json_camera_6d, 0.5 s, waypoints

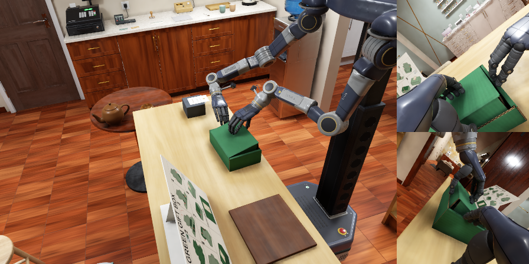R 135 -58 1490, 12 97 22, 13 20 -97, 96, tips 15 -12 123, 21 106 124, 5 107 125, -12 107 122, -28 104 102. L 193 -14 1361, -12 84 53, 93 -9 35, 65, tips 16 -9 124, 21 -87 125, 4 -90 126, -12 -88 122, -27 -89 109. Base. Camera 914, -7 -80 -60
{"right": {"position": [0.135, -0.058, 1.490], "rotation": [0.984, -0.149, 0.100, 0.130, 0.204, -0.970], "gripper": 0.096, "thumb": [0.015, -0.012, 0.123], "index": [0.021, 0.106, 0.124], "middle": [0.005, 0.107, 0.125], "ring": [-0.012, 0.107, 0.122], "little": [-0.028, 0.104, 0.102]}, "left": {"position": [0.193, -0.014, 1.361], "rotation": [-0.340, -0.540, 0.769, 0.933, -0.090, 0.350], "gripper": 0.065, "thumb": [0.016, -0.009, 0.124], "index": [0.021, -0.087, 0.125], "middle": [0.004, -0.090, 0.126], "ring": [-0.012, -0.088, 0.122], "little": [-0.027, -0.089, 0.109]}, "base": [0.000, 0.000, 0.000]}

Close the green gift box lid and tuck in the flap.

{"right": {"position": [0.137, -0.051, 1.496], "rotation": [0.983, -0.158, 0.094, 0.131, 0.244, -0.961], "gripper": 0.088, "thumb": [0.015, -0.012, 0.123], "index": [0.021, 0.106, 0.124], "middle": [0.004, 0.089, 0.128], "ring": [-0.012, 0.107, 0.121], "little": [-0.028, 0.104, 0.103]}, "left": {"position": [0.219, -0.009, 1.376], "rotation": [-0.341, -0.538, 0.771, 0.937, -0.129, 0.324], "gripper": 0.064, "thumb": [0.015, -0.006, 0.125], "index": [0.022, -0.087, 0.125], "middle": [0.004, -0.085, 0.125], "ring": [-0.013, -0.088, 0.122], "little": [-0.027, -0.090, 0.109]}, "base": [0.000, 0.000, 0.000]}
